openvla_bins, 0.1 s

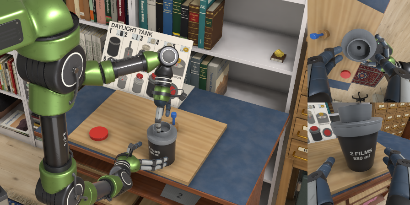R -10 187 1832, 71 -23 67, 69 42 -59, 118, tips 0 -68 145, 12 67 147, -12 67 147. L 29 65 1789, 0 80 59, -23 58 -78, 78, tips 0 48 145, 12 -47 146, -12 -47 146. Camera 1313, -1 -81 -59

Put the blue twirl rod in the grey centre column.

124 129 124 128 128 128 239 128 128 128 128 128 128 128 128 128 128 128 128 128 128 128 158 128 128 128 128 128 128 128 128 128
